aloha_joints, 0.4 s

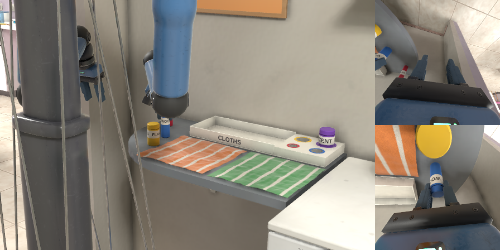R joints -40 8 96 -11 -81 25, 484 71 79, 42 10 -90, -25 97 0, 30. L joints 18 -15 133 5 -101 -16, 376 289 135, 31 0 -95, 0 100 0, 48. Torso joints 775. Base. Camera -963 -854 569, 83 48 -29, 50 -86 1
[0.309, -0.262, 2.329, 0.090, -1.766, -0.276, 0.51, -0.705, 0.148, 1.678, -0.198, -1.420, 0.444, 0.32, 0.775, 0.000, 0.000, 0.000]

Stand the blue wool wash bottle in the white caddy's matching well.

[0.307, -0.263, 2.330, 0.089, -1.766, -0.275, 0.51, -0.630, 0.123, 1.860, -0.170, -1.561, 0.353, 0.21, 0.775, 0.000, 0.000, 0.000]
